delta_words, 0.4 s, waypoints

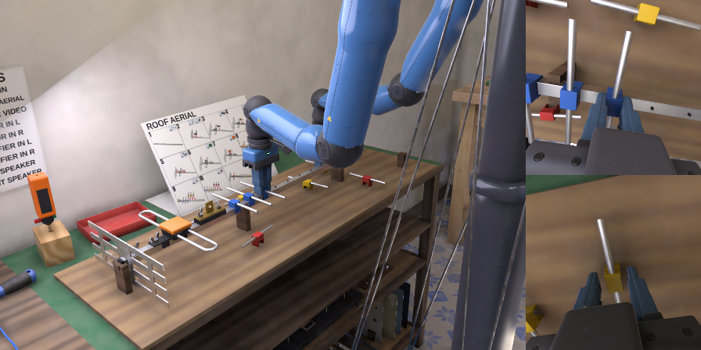R 177 624 1582, 1 100 0, 69 -1 72, 36. L -26 560 1256, 0 100 0, 69 0 72, 19. Base. Camera 666, -2 38 92, 100 4 0

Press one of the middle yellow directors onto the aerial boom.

R up 1 tipnear 1 cw 1 close 36 L right 0 tipaway 0 open 14 B500500500
